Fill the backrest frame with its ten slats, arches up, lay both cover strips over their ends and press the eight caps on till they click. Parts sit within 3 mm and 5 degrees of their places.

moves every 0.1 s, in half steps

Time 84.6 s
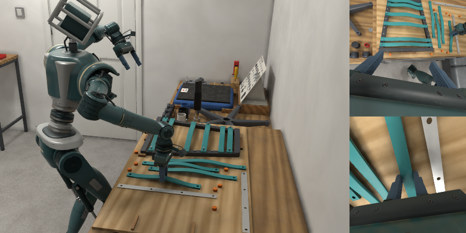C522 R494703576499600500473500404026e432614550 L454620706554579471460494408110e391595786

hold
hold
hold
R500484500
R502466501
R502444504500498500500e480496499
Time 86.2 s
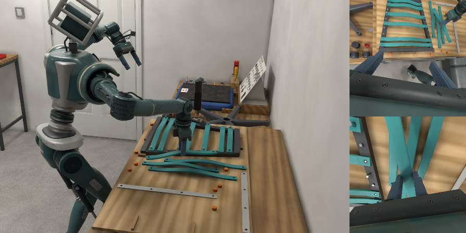C522 R515688607499600499526500404025e458617557 L454620706554579471460494408110e391595786

R545500571500462500500
R547500569500462500500
R547500569500462500500
R545500571501462498500
R545500571501462498500
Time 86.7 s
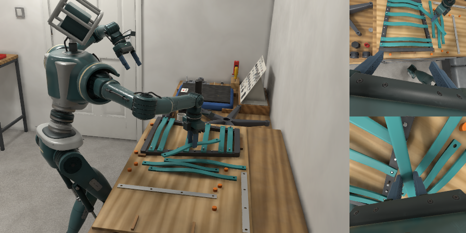C522 R527689626499600500558500418025e476621568 L454620706554579471460494408110e391595786

R547500569500462500500
R547498569500462500500
R547498572498462499500e553506564
R547500572500462497500
R548500573501462498500
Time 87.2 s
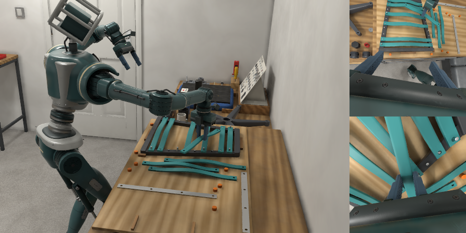C522 R539689644500600499582499443025e491624585 L454620706554579471460494408110e391595786

R547500572500462500500
R548500573500462500500
R549500576501462498500
R549502576501462498500
R547504572500464497500
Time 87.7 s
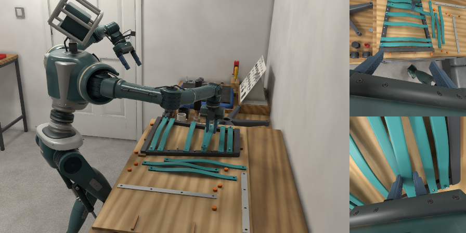C522 R552689664500600499597500475025e500626606 L454620706554579471460494408110e391595786

R537510553498474499500
R523516532500484500500
R510512513
hold
hold
R500500500
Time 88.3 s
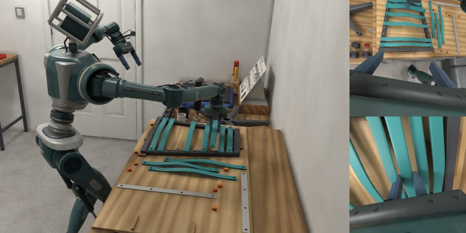C522 R556691670500600499599500485025e502628618 L454620706554579471460494408110e391595786

hold
R500506500
R498508499
R498512499
R498512499
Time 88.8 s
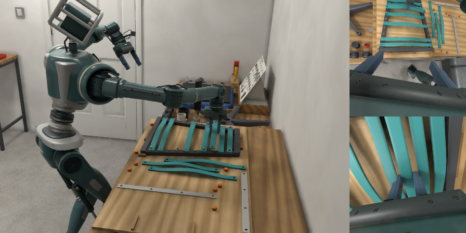C522 R556693670500600499599500485025e502628618 L454620706554579471460494408110e391595786

R500512500
R500512500
R500512500
R500512500
R500510500
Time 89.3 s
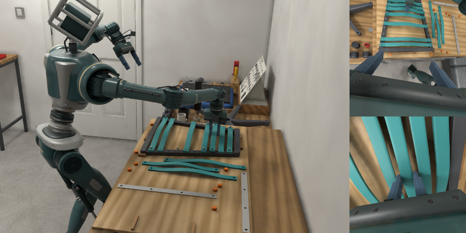C522 R555696670500600499599500485025e502630618 L454620706554579471460494408110e391595786

R500510500
R500510500
hold
hold
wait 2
R500502497500500500510
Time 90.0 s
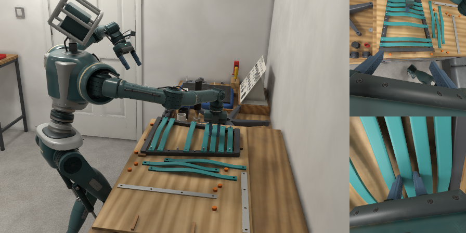C522 R555698670500600499599500485025e502630619 L454620706554579471460494408110e391595786

R500502497500500500505
R500502500
hold
R500494500
R500482500
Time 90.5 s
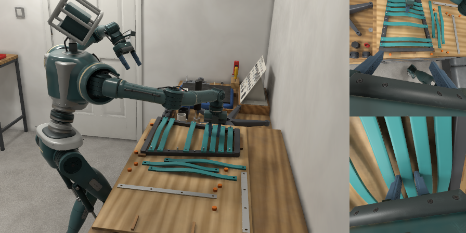C522 R555697670500600499599500485030e502630618 L454620706554579471460494408110e391595786

R501468496500502500500
R503460487500508500500
R506460477500516500510
R507474467500522500500
R509486461500528500500
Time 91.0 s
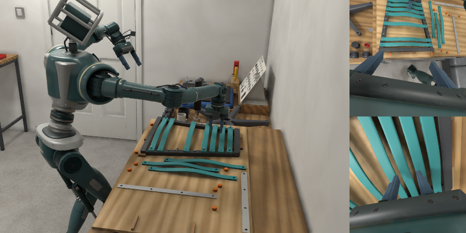C522 R557689664500600499596500473040e502627614 L454620706554579471460494408110e391595786

R508494455500532500500
R511496452500536500500
R512500448500538500500
R512500448500538500500
R511500449500536500500
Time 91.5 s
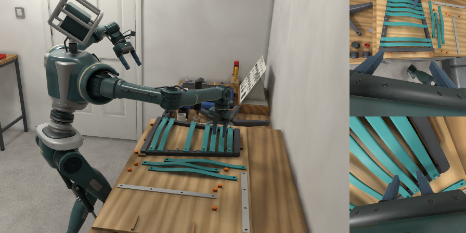C522 R560688651500600499582500443040e500626607 L454620706554579471460494408110e391595786

R511500449500536500500
R511500449500538500500e493492476
R511500449500538500500
R511500452500538500500
R509502451500538500500
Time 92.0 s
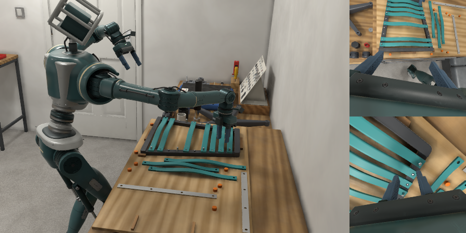C522 R562689639500600499558500418040e498625601 L454620706554579471460494408110e391595786

R509500451500536500500
R511500449498536499500
R511500452498538499500
R512500450500538500500
R511498449500536500500
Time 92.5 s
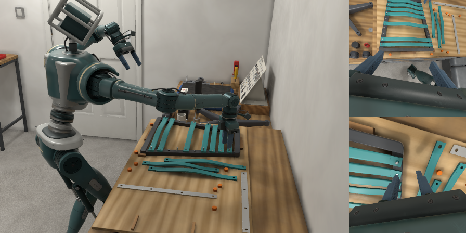C522 R565689625500600499528499404040e497625596 L454620706554579471460494408110e391595786

R512498448500538500500
R512500448500538500500
R511500449500536500500
R511500449500536500500
R510500454500532500500
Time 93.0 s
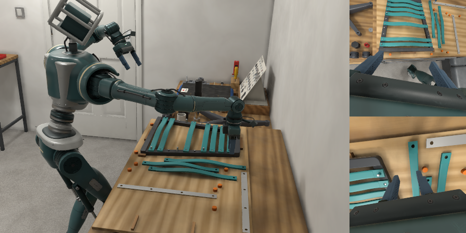C522 R568688612500600499494499400040e496625594 L454620706554579471460494408110e391595786

R506500464500524500500
R503500477500514500500
R502500488
R501500496498502499500
hold
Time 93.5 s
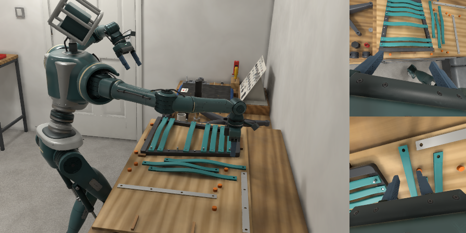C522 R569688608500600499485499401040e495625594 L454620706554579471460494408110e391595786

R500500500
R496500502
R485502503
R468506505
R444508508
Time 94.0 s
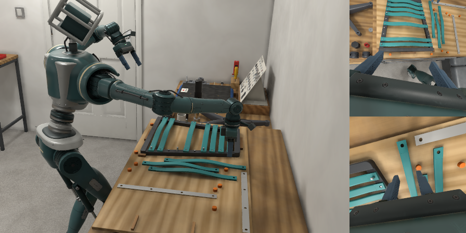C522 R564689608500600499485499401040e493625589 L454620706554579471460494408110e391595786

R423512512
R408516515
R409522516
R422528513
R440534510
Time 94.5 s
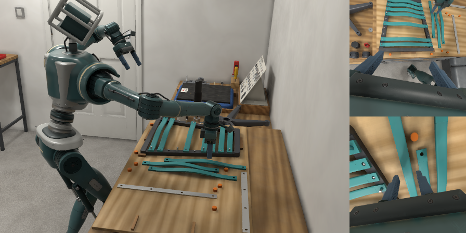C522 R543695612501600499485499401040e481623573 L454620706554579471460494408110e391595786

R465536505
R485536503500500503500
R496534502
R499526502
R500514500
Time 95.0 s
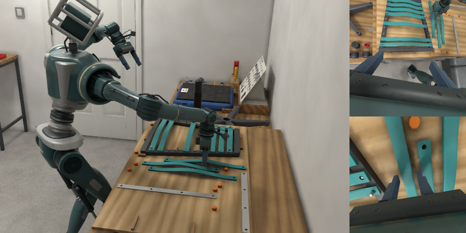C522 R539703612499600499485499401040e480624572 L454620706554579471460494408110e391595786

hold
hold
R500500500500500500460
hold
hold
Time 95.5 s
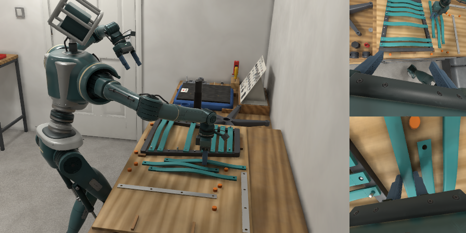C522 R539703612499600499485499401026e481624573 L454620706554579471460494408110e391595786

hold
hold
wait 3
R500482500
R500464500
R499444504501498498500
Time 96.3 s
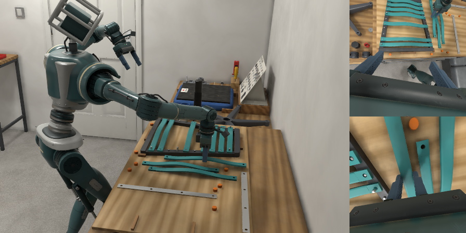C522 R539698612499600499485499401025e480623572 L454620706554579471460494408110e391595786

R495436512500494500500
R491448524500484500500
R488470537500476500500
R485486547500470500500
R481492552499466502500
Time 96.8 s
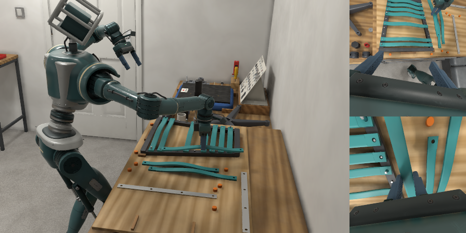C522 R537689621500600499504499400025e480622572 L454620706554579471460494408110e391595786

R480496553500464500500
R481500554502462501500
R481500554502460501500
R478500555500460500500e520498519
R480500553500462500500
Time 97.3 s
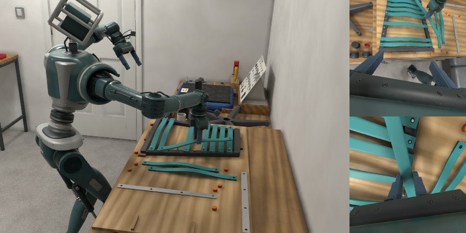C522 R531689635500600499538499408025e484623576 L454620706554579471460494408110e391595786

R481500554500462500500
R481500552500462500500
R480500553500462500500
R480500553500462500500
R480500553500460500500
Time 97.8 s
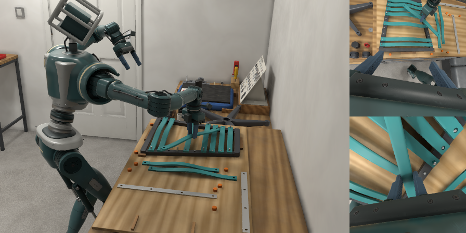C522 R526689649500600499568499426025e489624583 L454620706554579471460494408110e391595786

R483500553500460500500
R483500553500462500500
R480498553500462500500
R478498555500462500500
R480500556500460500500
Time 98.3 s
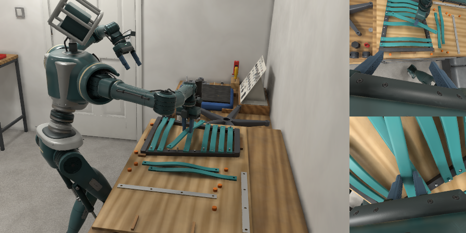C522 R521689663501600499589499455025e494625592 L454620706554579471460494408110e391595786

R480500556500462500500
R480502556502462501500e518496541
R483506553502466501500e517498542
R485512540500474500500
R490516525500484500500
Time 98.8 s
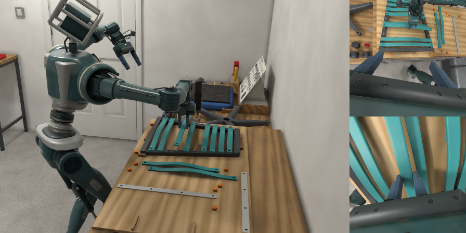C522 R516690675500600499599499483025e499626602 L454620706554579471460494408110e391595786

R497510510501492498500
hold
R498500499500500500500
hold
hold
R500504500
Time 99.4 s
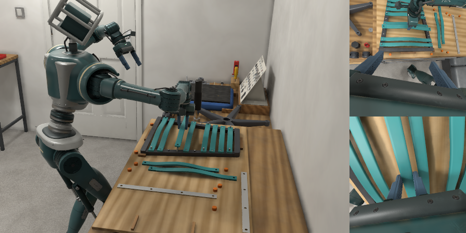C522 R516691676501600499599499485025e499627603 L454620706554579471460494408110e391595786

R500508500
R498512499
R498512499
R498512499
R500510500
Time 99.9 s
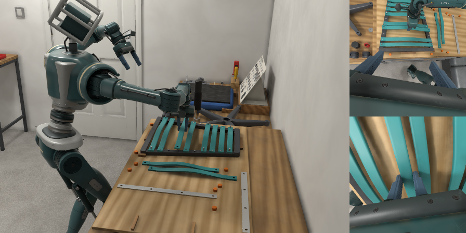C522 R516694676501600499599499485025e499628603 L454620706554579471460494408110e391595786

R500512500
R500512500
R500512500
R500512500
R500510500
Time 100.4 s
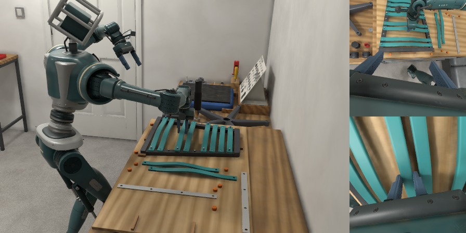C522 R516697676501600499599499485025e499629604 L454620706554579471460494408110e391595786

R500506500
hold
hold
R500502500499500502510
R500502500499500502505
hold
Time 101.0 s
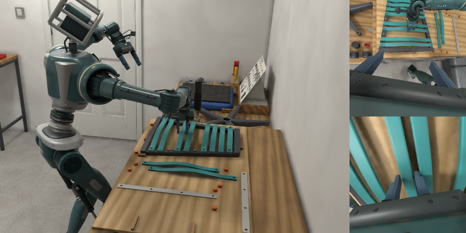C522 R516698676500600499599500485032e499629604 L454620706554579471460494408110e391595786

hold
R500492500
R500478500
R502462494501504498500
R510450482501510498500
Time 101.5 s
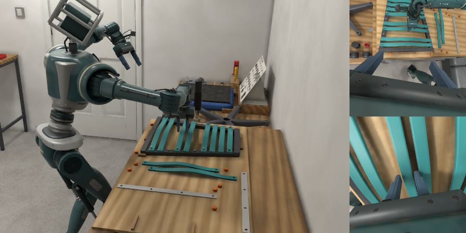C522 R516694676500600499599499484030e499628603 L454620706554579471460494408110e391595786

R515448466500518500507
R522456451499526502500
R525466438499530502500
R529472430500534500500
R531472427500536500500
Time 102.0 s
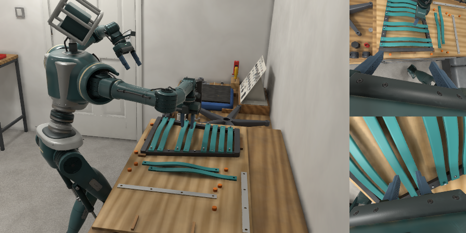C522 R522683662500600499592500461037e495624592 L454620706554579471460494408110e391595786

R532472426500538500500
R532474426500538500500
R534480424500538500500
R534486424500538500500
R531492424500538500500
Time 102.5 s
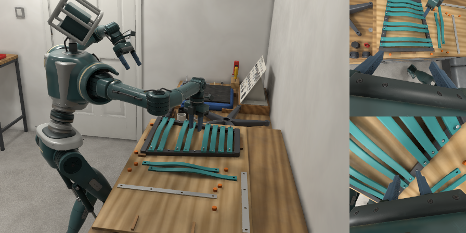C522 R530677643500600499574500432037e488622581 L454620706554579471460494408110e391595786

R531496424498538499500
R532500426498538499500
R532504426500538500500
R532508426500538500500
R534510424500538500500
